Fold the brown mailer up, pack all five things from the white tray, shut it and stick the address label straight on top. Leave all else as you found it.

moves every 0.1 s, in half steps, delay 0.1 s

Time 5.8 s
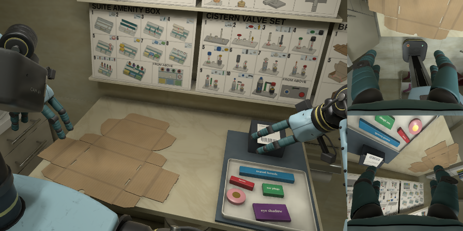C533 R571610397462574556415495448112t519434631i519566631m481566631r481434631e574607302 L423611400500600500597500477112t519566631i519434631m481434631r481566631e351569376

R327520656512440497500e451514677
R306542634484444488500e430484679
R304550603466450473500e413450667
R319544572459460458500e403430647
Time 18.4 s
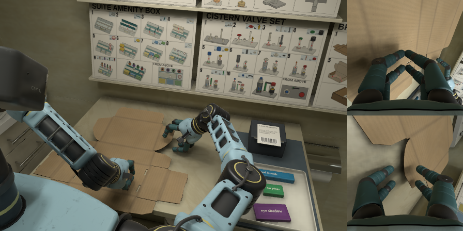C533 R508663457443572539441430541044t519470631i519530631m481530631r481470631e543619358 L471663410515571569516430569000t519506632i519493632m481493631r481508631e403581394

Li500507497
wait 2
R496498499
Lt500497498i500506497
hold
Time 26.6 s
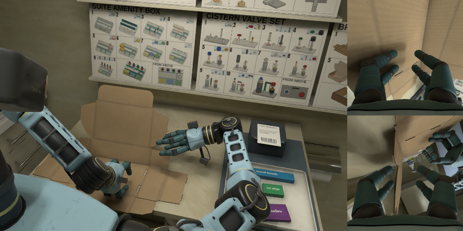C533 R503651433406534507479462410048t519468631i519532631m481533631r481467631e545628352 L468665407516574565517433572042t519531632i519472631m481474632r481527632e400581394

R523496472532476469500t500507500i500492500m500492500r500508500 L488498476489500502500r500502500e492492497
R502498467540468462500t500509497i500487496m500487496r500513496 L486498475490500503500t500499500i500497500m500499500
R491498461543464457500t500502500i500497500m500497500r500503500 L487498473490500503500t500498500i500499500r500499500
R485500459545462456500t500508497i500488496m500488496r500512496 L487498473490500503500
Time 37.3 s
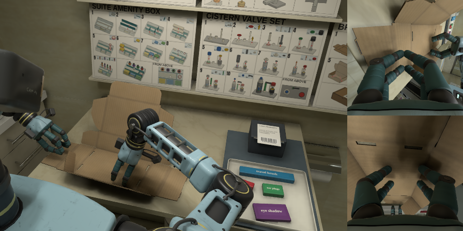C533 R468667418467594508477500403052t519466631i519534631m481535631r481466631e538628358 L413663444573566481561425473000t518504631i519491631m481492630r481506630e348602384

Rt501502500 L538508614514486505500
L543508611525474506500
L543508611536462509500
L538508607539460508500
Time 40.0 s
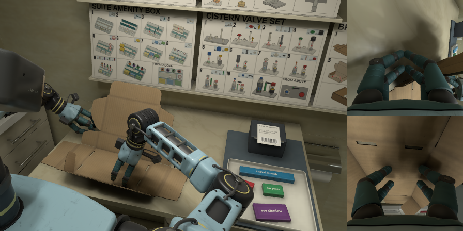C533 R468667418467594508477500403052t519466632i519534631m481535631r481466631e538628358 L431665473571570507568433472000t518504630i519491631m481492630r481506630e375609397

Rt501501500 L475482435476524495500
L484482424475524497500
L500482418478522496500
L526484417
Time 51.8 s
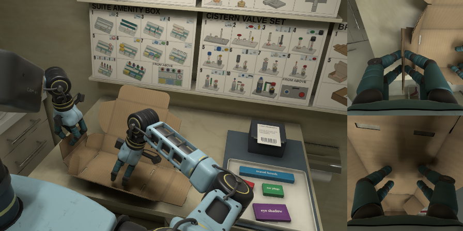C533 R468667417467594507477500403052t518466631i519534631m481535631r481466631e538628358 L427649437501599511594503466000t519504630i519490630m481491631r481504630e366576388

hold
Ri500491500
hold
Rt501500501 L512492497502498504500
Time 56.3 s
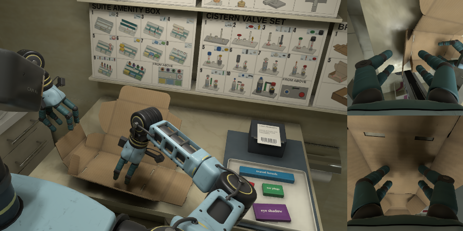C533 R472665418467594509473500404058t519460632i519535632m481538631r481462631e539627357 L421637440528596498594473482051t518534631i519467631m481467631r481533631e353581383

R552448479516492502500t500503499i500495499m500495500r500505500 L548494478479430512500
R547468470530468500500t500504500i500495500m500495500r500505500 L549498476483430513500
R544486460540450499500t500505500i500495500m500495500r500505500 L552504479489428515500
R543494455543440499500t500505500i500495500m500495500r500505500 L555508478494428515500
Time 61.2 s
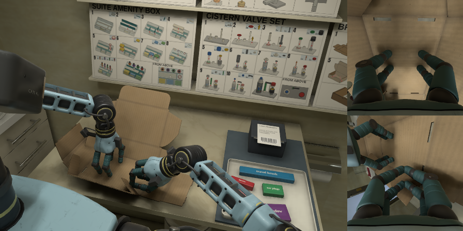C533 R481663405432567530565574484000t519494629i519503630m481504630r481495629e562632327 L456669427500600500534500594051t519534631i519466631m481466631r481535632e393583396

R539484477 Lr500499500
R563482457t500524484i500464469m500463469r500535471
R572492438t500519489i500470478m500470477r500529479 Lt500503500
R570504447t500513493i500478486m500477485r500521487
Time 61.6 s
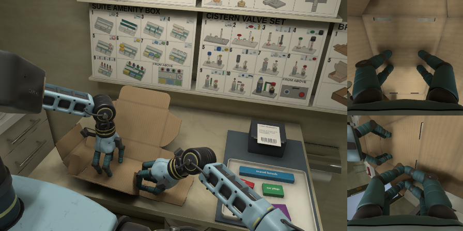C533 R488660400432567531565574483000t519494629i519503630m481504630r481495629e566629322 L456669427500600500534500594051t519534631i519466631m481466631r481535631e393583396

R569510481t500507497i500487493m500486492r500512493
R570512523t499500500i500497498m500496498r500502498 Lr500499499
R574512558t500498500i500500499m500499499r500499499 Li500497500
R573510580m500499499
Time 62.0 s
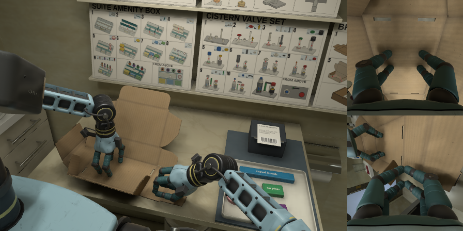C533 R500662398432566531565574484000t519492630i519505630m481505630r481493630e570624312 L456669427500600500534500594052t519535631i519466631m481466631r481535631e393584396

R566508593 Lm500499500
R556508600t500497501i500504501m500504501r500497501 Li500497501
R548508604 Lr500500501
R542508609t500498501i500502501m500503501
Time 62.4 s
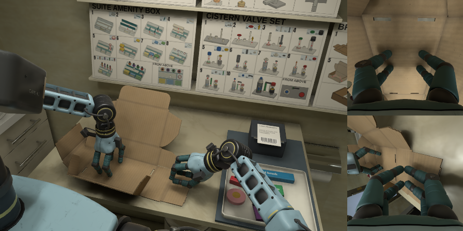C533 R512664414431566530565575484001t519490630i519507630m481507630r481490630e566628321 L456669427500600500534500594052t519534631i519466631m481466631r481534631e393583396

R541508611t500500501i500500501m500500501r500499501
R539508613t500501501i500499501r500500501 Li500497501
R539508613t500498500i500502500m500502500r500497500 Lm500500501r500501500
R529506590t500510495i500484491m500483491r500516492
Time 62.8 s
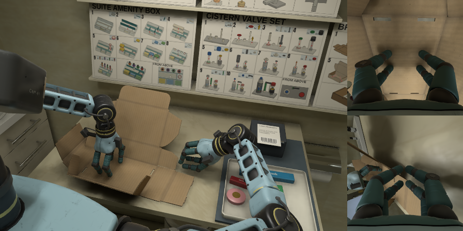C533 R520665433431566529564575484002t519489631i519508631m481508632r481489631e557630338 L456669427500600500534500594052t519534631i519466631m481466631r481534631e393583396

R514504555t500522487i500468478m500468477r500532479
Rt500528481i500462467m500461466r500539468
Rt500521487i500471476m500470475r500530477
Rt500514492i500478485m500477484r500522486
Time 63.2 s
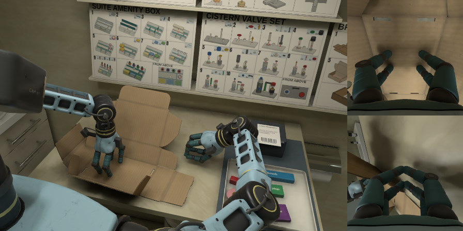C533 R522666442431566530565575484000t519493628i519502628m481503629r481494628e549627350 L456669427500600500534500594052t519535631i519466631m481466631r481534631e393583396

Rt500507496i500487492m500486491r500513492 Lt501501500
Rt500501499i500496497m500495496r500504497
Rt500496501i500504501m500503500r500497501
Ri500504501r500497501 Lt500501500
hold
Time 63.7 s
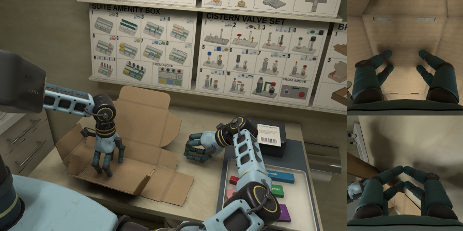C533 R523666442432567531565574484000t519489629i519504628m481505629r481491629e549627350 L456669427500600499534500594053t519535631i519466631m481466631r481534631e393583396

Rt500506498i500492496m500491496r500508496
Rt499518490i500475483m500475483r500525484
Rt499526482i500465469m500465469r500536470 Lr500501501
Rt500522486i500470475m500469474r500532475 Lt500500501
Rt500515491i500477483m500477482r500524483
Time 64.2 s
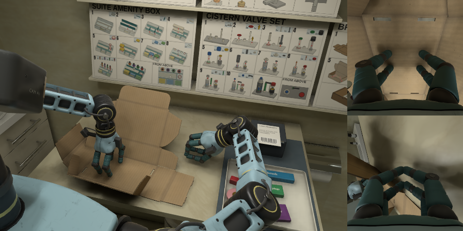C533 R523666442432567531565574484000t518493627i519502627m481502627r481493627e549627350 L456669427500600499534501594053t519535631i519466631m481466631r481534631e393583396

R479500505t500509495i500485490m500485490r500516490 Lm500501500
R443498510t500503499i500494496m500493496r500507496 Lt499500500
R430496498t500496502i500504501m500503501r500498501 Lr500502500
R449490468t500495502i500506502m500505502r500495502
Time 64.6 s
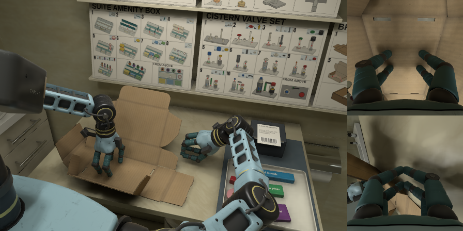C533 R517665443432567530565574483000t519491628i519503627m481503627r481492628e548627350 L456669427500600500534500594053t519535631i519466631m481465631r481534631e393583396

R470484439
R471480424t500504499i500495498m500495498r500506498
R453478429t500517492i500477486m500477485r500524486
R432480443t500527484i500465472m500465471r500536472
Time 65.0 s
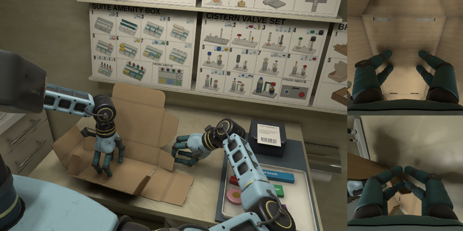C533 R511663434433567531565574483000t519490629i519504627m481505628r481491628e555630342 L456669427500600500534500594053t518535631i519466631m481465631r481534631e393583396

R415484463t500522486i500471475m500469474r500531475
R408490480t500515491i500478484m500476483r500523484
R413500494t500509495i500487491m500485490r500515491
R428514504t500503498i500495497m500493496r500506496 Lt500499500r500503500
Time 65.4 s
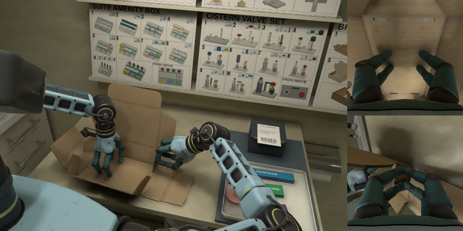C533 R497660428432567531565574483000t519492628i519502626m481503627r481493627e557631338 L456669427500600500534500594053t518535631i519466631m481465631r481534631e393583396

R444518509t500495502i500504501m500503501r500497501
R469516509t500494503i500507503m500505502r500495502 Lr500503501
R493504503m500505502 Lm500502501
R514492495t500503499i500495498m500495498r500505498 Lr500502501
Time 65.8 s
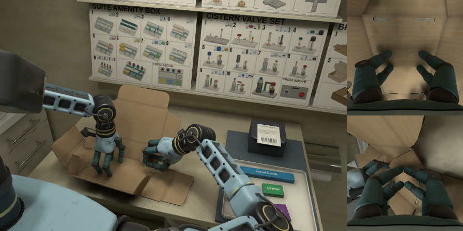C533 R489663428432567531565574483002t519488629i519506627m481506628r481489628e554632341 L456669427500600500534500594053t518535631i519466631m481466631r481534631e393583396

R539486494t500516492i500479488m500478487r500522488
R571486495t500523487i500470478m500469478r500531479
R591492497t500518490i500476483m500475482r500526483
R597502499t500506497i500492495m500491494r500512494
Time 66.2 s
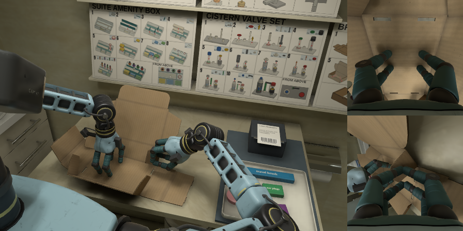C533 R497660427432567531565574483000t519492627i519501626m481503627r481493627e556631339 L456669427500600500534500594052t518534631i519466631m481466631r481535631e393583396

R581508477t500492503i500512504m500511503r500493503
R556504440t500488503i500519505m500518504r500486504
R537500405t500483503i500523505m500522504r500481504
R528498394m500516502 Lt501499500m500502500
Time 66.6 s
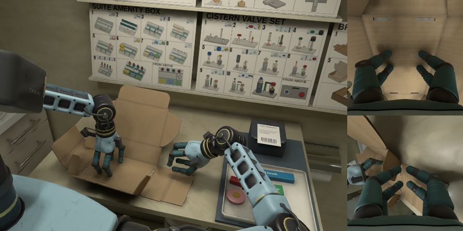C533 R510661421432566531565574483014t519483630i519513629m481514630r481485630e561630332 L456669427500600500534500594052t518534631i519466631m481466631r481534631e393583396

R525500407497498500500t500494501
R524502436495498504500r500497500 Li500496500r500501500
R525504462493498507500i500501500m500501500
R526504477491498509500
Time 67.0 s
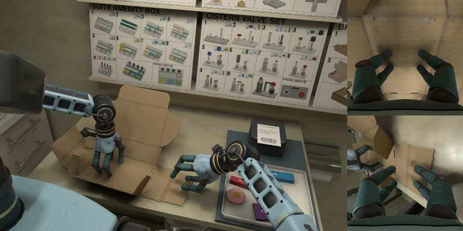C533 R515661407432566530565574483035t519474631i519526631m481526631r481474631e569626316 L456669427500600500534500594052t519534631i519466631m481466631r481535631e393584396

R528504486491498509500r500501500
R529506487491500506500 Lt500500501
R524506490494500505500 Lt499500501
hold
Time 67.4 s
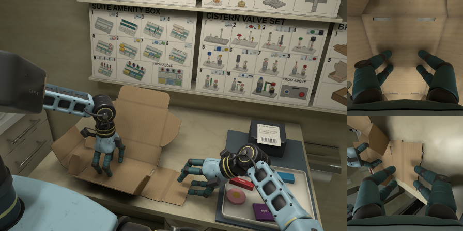C533 R520662403428564527561576479035t519474632i519526631m481526631r481475631e569625313 L456669427500600500534500594052t519533631i519466631m481466631r481534631e393583396

Li500497501
R499500502
Lt499501500
hold
R500510500
R502526501 Li500497501r500500501
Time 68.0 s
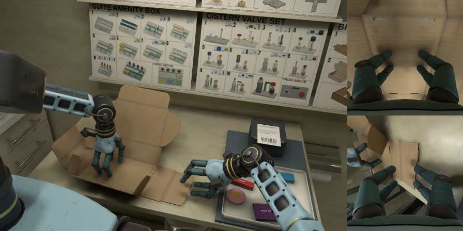C533 R522662403428564526560577479035t519474631i519526631m481526631r481475631e570625313 L456669427500600500533500594052t518534631i519466631m481465631r481535631e393583396

R502532501498498499500 Lr500499500
hold
R496510502
R489504505
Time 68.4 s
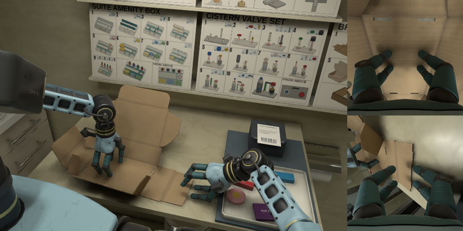C533 R522666403428564525561577479034t519474631i519524631m481524630r481475631e569626313 L456669427500600500533500594052t518534631i519466631m481466631r481535631e393583396

R483504507i500503501
R476504510 Lt500501501
R477504508i500504501m500504502 Lm500503501
R484504505i500505501 Lr500498500
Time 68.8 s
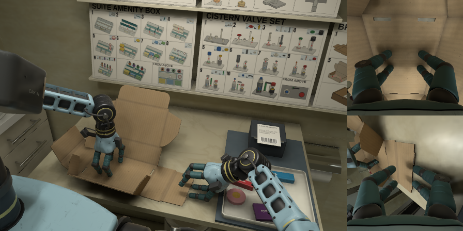C533 R520666404428564525561576479033t519474632i519523630m481523630r481475631e569626315 L456669427500600500533500594052t518534631i519466631m481466631r481535631e393583396

R489498505m500505502
R490492503i500505502 Lr500499500
R490482503i500505501m500505501 Lt500501500m500502501
R490474503i500504501m500504501 Lr500501500
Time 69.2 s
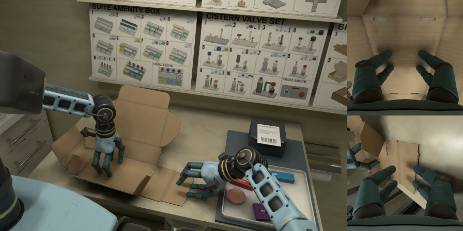C533 R519665404428565525561576479035t519474632i519525631m481525631r481475631e568627315 L456669427500600500534500594052t518534631i519466631m481466631r481534631e393583396

R486464505
R484460505i500499500m500499500e504484505
R476456510i500496500
R466456513i500494499m500496499 Lt501502500
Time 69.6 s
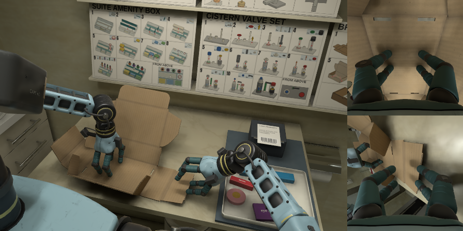C533 R518660405428565525561576478042t519474632i519532632m481531632r481475631e569625316 L456669427500600500534500594052t518534631i519466631m481466631r481534631e393583396

R454460516i500493499m500494499
R443466520i500491499m500493499
R434478523i500491499m500493500 Lm500502500
R427492526i500494499 Lt500501500i500496501
